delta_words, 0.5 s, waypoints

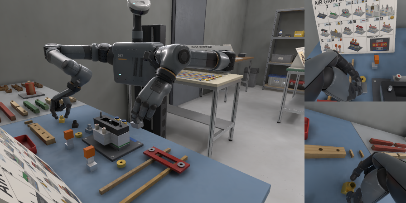R -432 345 862, 1 98 -18, -100 0 -10, 13, tips 17 26 123, 25 66 125, 6 44 75, -13 40 66. L -44 230 563, -36 90 25, 33 -13 94, 0, tips 17 -36 123, 24 -55 125, 6 -45 63, -14 -43 56. Base. Camera 375, 0 30 95, 100 0 0

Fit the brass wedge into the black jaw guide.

R right 0 close 7t500504500i500494500m500500499r500500500 L up 1 open 1t505483494i498518492m500500500r500501500 B500500500
